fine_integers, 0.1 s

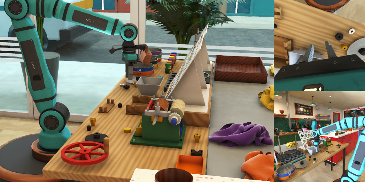R 453 32 874, 0 -2 -100, -43 90 -2, 40. Base. Camera 762 -1933 1414, -13 95 -30, 99 14 1
45251,3235,87403,6857,-30599,326,3974,0,0,0

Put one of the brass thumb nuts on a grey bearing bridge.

45725,9759,86396,9320,-30011,80,3974,-2,2,0
